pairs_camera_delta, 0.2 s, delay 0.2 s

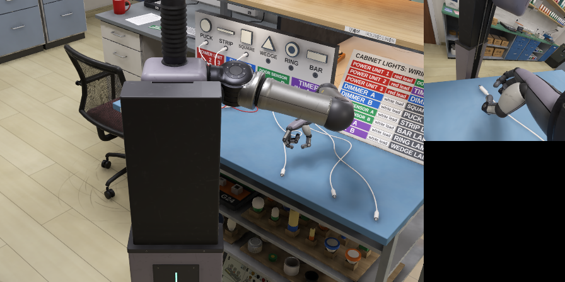R 270 27 1617, 0 100 7, -100 0 -4, 12, tips 15 22 91, 14 57 92, 6 37 62, -8 34 56. Base. Camera 1796, 1 -85 -52

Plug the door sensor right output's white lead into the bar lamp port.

position x=-29 y=+22 z=+26 rotation rx=+0.4 ry=+15.0 rz=+8.3 grip=+1 thumb thumb_x=-1 thumb_y=+0 thumb_z=+0 index index_x=+0 index_y=+0 index_z=+0 middle middle_x=+0 middle_y=+1 middle_z=+0 ring ring_x=+0 ring_y=+0 ring_z=+0 | base forward=+0 left=+0 turn_left=+0.0
